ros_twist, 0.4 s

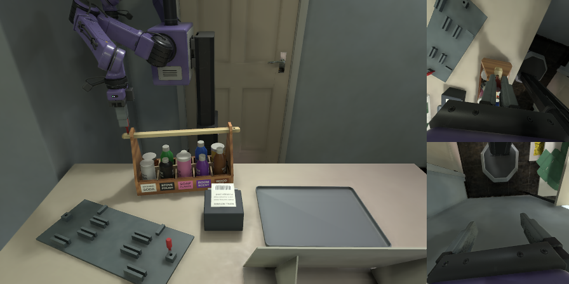R 345 -48 421, 0 0 -100, -13 99 0, 94. L 145 546 265, 0 0 -100, 14 -99 0, 13. Base. Camera -180 1357 640, 2 -87 -49, -100 -2 -1

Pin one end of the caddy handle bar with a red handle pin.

right_twist: {linear: {x: 0.000, y: 0.000, z: 0.000}, angular: {x: 0.00, y: 0.00, z: 0.00}}
right_gripper: {position: 0.094}
left_twist: {linear: {x: 0.000, y: 0.001, z: -0.055}, angular: {x: 0.00, y: 0.00, z: 0.00}}
left_gripper: {position: 0.000}
cmd_vel: {linear: {x: 0.000, y: 0.000}, angular: {z: 0.000}}
